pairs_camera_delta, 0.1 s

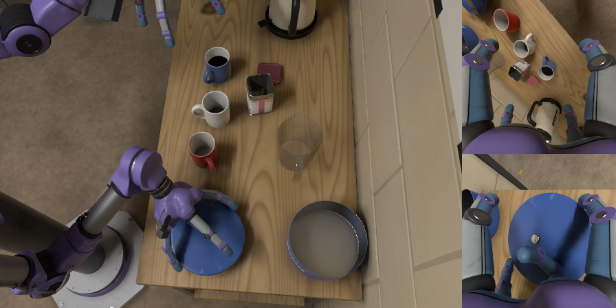R -66 216 1051, 54 70 47, -51 -17 84, 64, tips 0 -110 179, 108 0 178, 0 -26 113, -108 0 179. L -133 -365 1036, 26 62 74, -95 4 30, 195, tips 0 110 179, 110 0 179, 0 -110 179, -110 0 179. Camera 1095, -5 -40 -92

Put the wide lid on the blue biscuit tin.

R: position x=+26 y=-15 z=-38 rotation rx=-0.1 ry=-0.3 rz=-0.5 grip=+1 index index_x=-8 index_y=+0 index_z=+2 middle middle_x=+0 middle_y=+0 middle_z=+1 ring ring_x=+9 ring_y=+0 ring_z=+3 | L: position x=+0 y=+0 z=+0
